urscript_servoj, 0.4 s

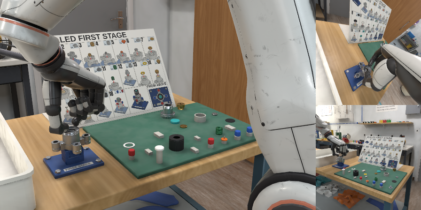R joints -18 13 106 -62 70 81, 620 49 90, 1 1 -100, 50 -87 0, 10, tips 24 44 155, 25 89 156, 9 62 101, -14 59 91, -30 55 83. Torso joints 448. Base. Camera -97 340 406, 75 -57 -32, -61 -79 0
servoj([-0.3101, 0.2236, 1.8489, -1.0839, 1.2260, 1.4075])
rq_move(236)
set_thumb([0.024, 0.044, 0.155])
set_index([0.025, 0.089, 0.156])
set_middle([0.009, 0.062, 0.101])
set_ring([-0.014, 0.059, 0.091])
set_little([-0.030, 0.055, 0.083])
set_torso([0.448])
set_base([0.000, 0.000, 0.0000])

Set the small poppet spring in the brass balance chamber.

servoj([-0.3076, 0.1938, 1.8400, -1.0802, 1.2596, 1.3641])
set_middle([0.009, 0.062, 0.105])
set_ring([-0.014, 0.058, 0.093])
set_little([-0.030, 0.055, 0.085])
